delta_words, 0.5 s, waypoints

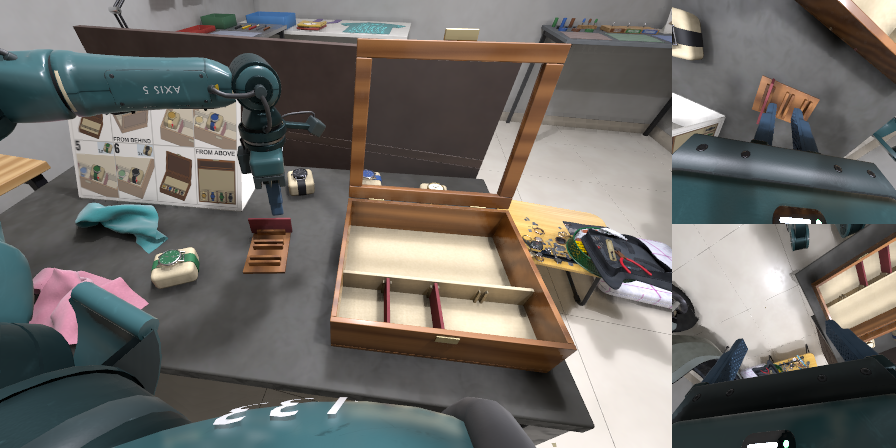R 411 74 118, 0 100 0, -91 0 43, 110. L -110 331 412, 0 100 0, 18 0 -98, 22. Base. Head 25 43. Camera 439, 0 68 73, 100 0 0

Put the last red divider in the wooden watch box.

R right 0 L left 29 down 40 away 27 cw 10 B500500500
